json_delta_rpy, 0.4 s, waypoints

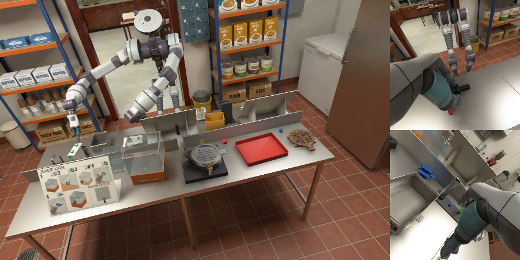R 786 -644 138, 16 -12 -98, 95 29 12, 85, tips 21 -14 152, 21 129 153, 8 54 93. L 617 -120 21, -4 38 -92, 100 10 0, 11, tips 22 -35 153, 24 -78 154, 9 -56 79. Base. Camera 2293 284 1191, -79 -1 -61, 8 99 -11

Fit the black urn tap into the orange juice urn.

{"right": {"position": {"x": -43.0, "y": -84.7, "z": 13.1}, "rotation": {"roll": 7.0, "pitch": 9.4, "yaw": 8.8}, "thumb": {"thumb_x": -0.2, "thumb_y": 0.3, "thumb_z": 0.1}, "index": {"index_x": 0.0, "index_y": 0.1, "index_z": 0.0}, "middle": {"middle_x": 0.3, "middle_y": 0.0, "middle_z": -0.1}}, "left": {"position": {"x": -0.4, "y": -0.3, "z": 0.3}, "grip": 0.00, "thumb": {"thumb_x": 1.3, "thumb_y": -10.1, "thumb_z": -2.2}, "index": {"index_x": 1.8, "index_y": 9.6, "index_z": -2.6}, "middle": {"middle_x": 0.0, "middle_y": 0.8, "middle_z": 0.6}}}
